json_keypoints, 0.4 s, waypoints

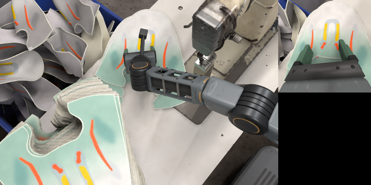R 774 21 55, 55 -54 -64, -69 -72 1, 77. Camera 343 437 1118, 29 -27 -92, -76 -65 -5
{"arm": {"points": [708.0, 85.0, 132.4, 807.4, 55.5, 55.0, 740.1, -14.1, 55.6]}}

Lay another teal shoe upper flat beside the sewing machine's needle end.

{"arm": {"points": [714.3, 77.7, 95.0, 819.8, 53.3, 18.1, 739.8, -28.0, 18.8]}}
